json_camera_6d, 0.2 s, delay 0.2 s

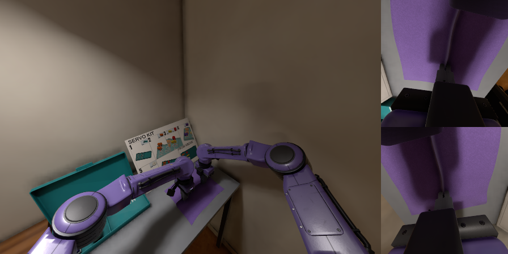R 75 305 727, 0 88 48, -68 -35 64, 2. L -29 350 644, 0 88 48, 68 35 -64, 2. Base. Camera 1426, 0 -88 -47
{"right": {"position": [0.075, 0.305, 0.727], "rotation": [-0.733, 0.323, -0.599, -0.681, -0.349, 0.644], "gripper": 0.002}, "left": {"position": [-0.029, 0.350, 0.644], "rotation": [0.732, -0.325, 0.599, 0.681, 0.354, -0.641], "gripper": 0.002}, "base": [0.000, 0.000, 0.000]}

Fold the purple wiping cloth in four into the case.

{"right": {"position": [0.074, 0.264, 0.705], "rotation": [-0.733, 0.321, -0.600, -0.681, -0.347, 0.645], "gripper": 0.005}, "left": {"position": [-0.029, 0.309, 0.622], "rotation": [0.732, -0.323, 0.599, 0.681, 0.353, -0.642], "gripper": 0.005}, "base": [0.000, 0.000, 0.000]}
